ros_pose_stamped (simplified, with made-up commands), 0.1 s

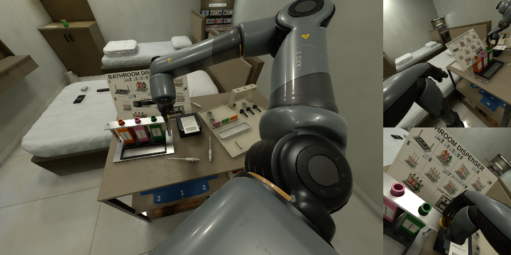R 531 -224 159, 0 0 -100, 88 -47 0, 31, tips 17 23 124, 26 70 125, 6 70 124, -13 41 67. L 617 356 304, -16 -30 -94, -68 72 -11, 96, tips 17 13 122, 29 -106 123, 6 -107 125, -18 -107 121. Base. Head -38 48. Camera 112 -49 564, 53 -41 -74, -62 -79 0
right_pose: {position: {x: 0.5306, y: -0.2235, z: 0.1591}, orientation: {x: -0.858, y: -0.514, z: 0.001, w: 0.002}}
right_gripper: {position: 0.0309}
right_thumb: {thumb_x: 0.0166, thumb_y: 0.0230, thumb_z: 0.1239}
right_index: {index_x: 0.0257, index_y: 0.0704, index_z: 0.1246}
right_middle: {middle_x: 0.0056, middle_y: 0.0704, middle_z: 0.1241}
right_ring: {ring_x: -0.0131, ring_y: 0.0406, ring_z: 0.0666}
left_pose: {position: {x: 0.6170, y: 0.3556, z: 0.3041}, orientation: {x: 0.355, y: -0.919, z: 0.113, w: 0.131}}
left_gripper: {position: 0.0960}
left_thumb: {thumb_x: 0.0169, thumb_y: 0.0127, thumb_z: 0.1219}
left_index: {index_x: 0.0291, index_y: -0.1060, index_z: 0.1235}
left_middle: {middle_x: 0.0056, middle_y: -0.1069, middle_z: 0.1246}
left_ring: {ring_x: -0.0180, ring_y: -0.1070, ring_z: 0.1210}
base: {forward: 0.0000, left: 0.0000, turn_left: 0.000}
head: {pan: -0.662, tilt: 0.837}

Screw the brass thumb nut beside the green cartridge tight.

right_pose: {position: {x: 0.5296, y: -0.2250, z: 0.1590}, orientation: {x: -0.732, y: -0.681, z: -0.002, w: 0.003}}
right_gripper: {position: 0.0307}
right_thumb: {thumb_x: 0.0167, thumb_y: 0.0230, thumb_z: 0.1239}
right_index: {index_x: 0.0257, index_y: 0.0701, index_z: 0.1247}
right_middle: {middle_x: 0.0056, middle_y: 0.0705, middle_z: 0.1241}
right_ring: {ring_x: -0.0132, ring_y: 0.0406, ring_z: 0.0667}
left_pose: {position: {x: 0.6173, y: 0.3558, z: 0.3040}, orientation: {x: 0.355, y: -0.919, z: 0.113, w: 0.131}}
left_thumb: {thumb_x: 0.0168, thumb_y: 0.0126, thumb_z: 0.1220}
base: {forward: 0.0000, left: 0.0000, turn_left: 0.001}
